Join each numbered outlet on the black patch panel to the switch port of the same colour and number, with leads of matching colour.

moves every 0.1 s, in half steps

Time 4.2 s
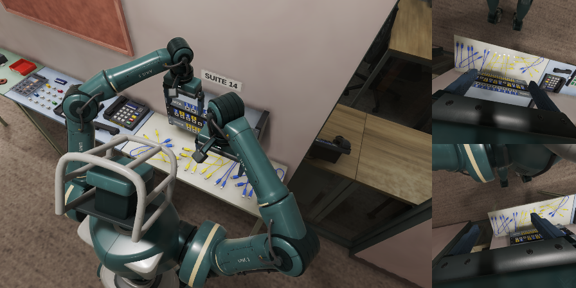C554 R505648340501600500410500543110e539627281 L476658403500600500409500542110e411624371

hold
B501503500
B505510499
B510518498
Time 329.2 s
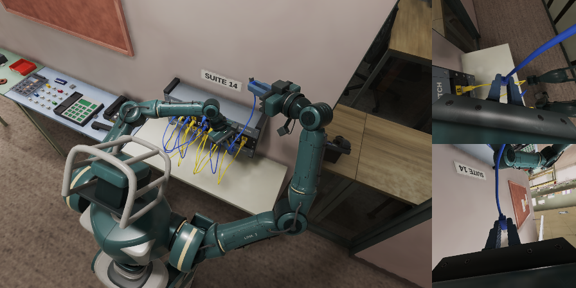C554 R530626393442526577420500440013e558675311 L523718398543585470422517439014e425679413

R539602483476526483500e520532446 L490516516532520507500
R537598484474526484500e514526455 L493516517532520507500
R535596485473526486500e510522462 L494516516532520507500
R535592485474526488500e508524465 L496516515533520508500
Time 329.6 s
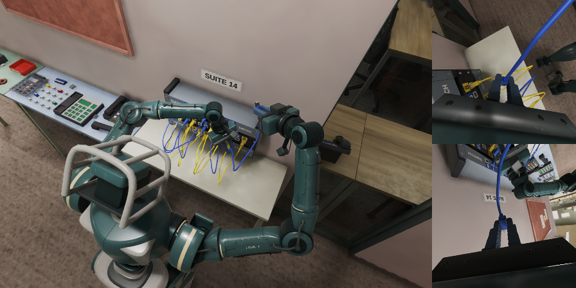C554 R538648389462546580410500457013e562682300 L521721402534593485413526457014e427676409

R533590486474526488500e507520472 L499514516532520507500
R533590486473526491500e506520475 L499514516532520507500
R535592485471526492500e505520478 L499514516532520507500
R537594484472526493500e505522478 L500514513532518507500
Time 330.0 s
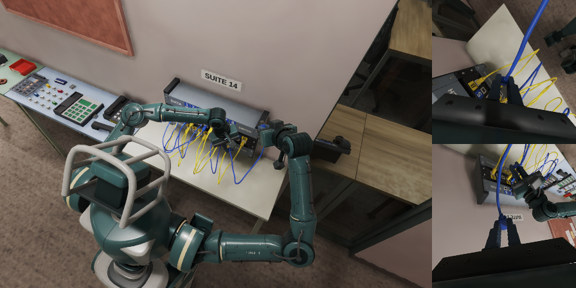C554 R545667386481564575403500475013e563687294 L521724405529596504407529478014e430674405

R537598484472526493500e505522482 L503514514532518507500
R537602484471526496500e505524482 L503514514532520507500
R539606483472524498500e505526482 L503514516532520507500
R540606483475522499500 L503514516532520507500
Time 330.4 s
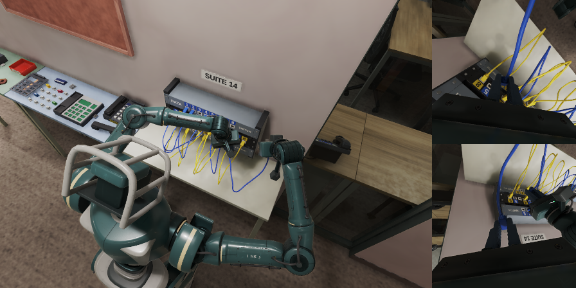C554 R553689383496578562400500494013e564692290 L521727408526594523404527498014e432671402

R538602482479520499500 L505516515530520507500
R531582485484514499500 L506514517532520507500e512488479
R521556492491508500500 L505514515532520507500
R511528495496504500500 L505514515532520507500
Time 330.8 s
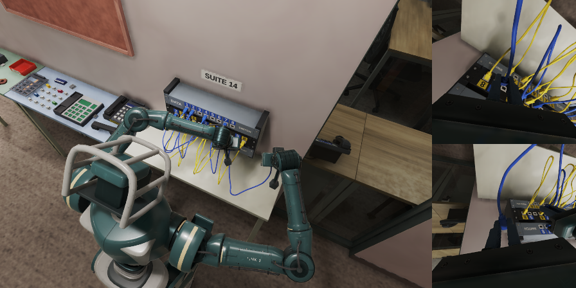C554 R560707380503585553400500505013e565698287 L522730412526588541404520518014e435669398

L509516518532520507500
L508516521532520507500
L508518521529520506500e509512500
L512522525529518506500e512528512
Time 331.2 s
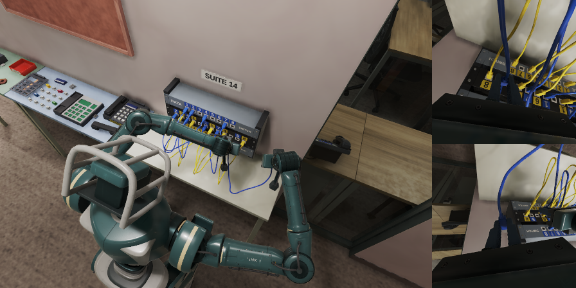C554 R560708379503585552400500506013e565698286 L524734416529578556407508536014e437670395

L516528532529518506500e514536515
L518530533520512504500e513540518
L515528531e509542522
L510518520e505528515
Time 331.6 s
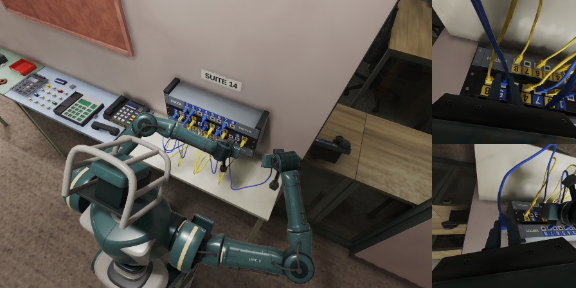C554 R560708379503585552400500506013e565698286 L528740422532570564410500545014e440678399

L504508509
hold
hold
hold
L501498506
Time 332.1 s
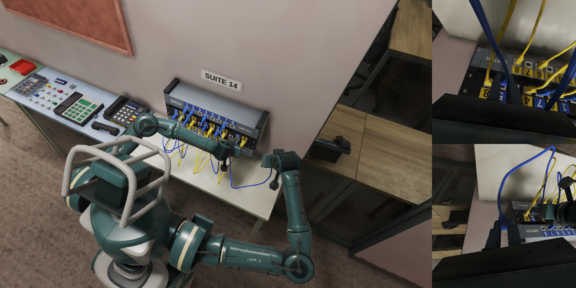C554 R560708379503585552400500506013e565698286 L528741424532570564410500544014e440680400

L504498513
L505500515500498500500
L506500513e501514506
L505498511e499518512
